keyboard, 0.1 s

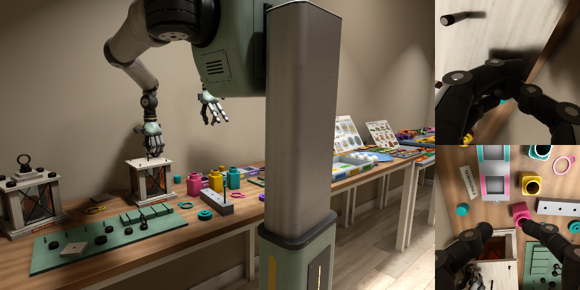R -40 102 1160, 0 100 0, 61 -1 -79, 29, tips 0 -24 145, 23 103 129, 0 23 146, -23 101 131. L -308 237 1113, 0 100 1, -82 -1 58, 6, tips 0 8 141, 23 7 139, 0 -15 146, -23 -14 146. Base. Camera 426, 0 18 98, 100 2 0

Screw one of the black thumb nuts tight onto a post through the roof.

L> w1 e4 x6
